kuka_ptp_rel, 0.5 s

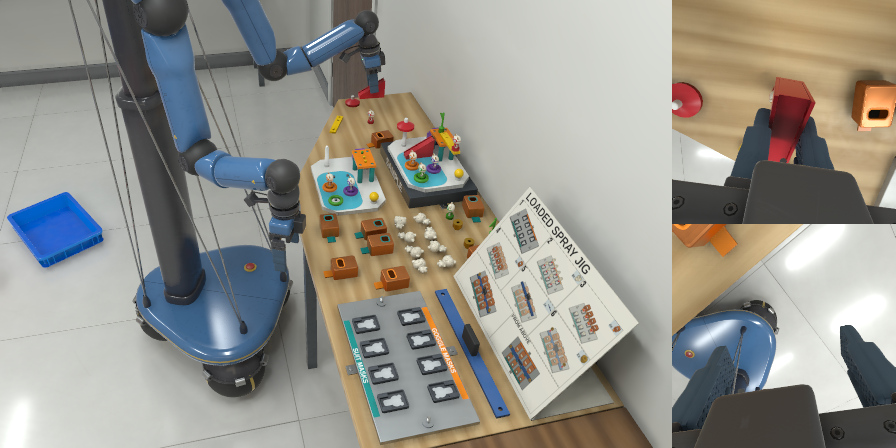R joints 31 2 110 0 -112 -28, 387 -402 903, 0 0 -100, -5 -100 0, 94. L joints 26 13 103 1 -108 -6, 488 407 940, 14 5 -99, 33 -94 0, 25. Torso joints 736. Base. Camera 681 -1436 1894, -13 75 -64, 98 18 1

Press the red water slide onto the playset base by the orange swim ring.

L: PTP_REL {A1 -19.82, A2 -7.83, A3 11.67, A4 -3.11, A5 -3.91, A6 19.04}
L: GRIP(0.0)
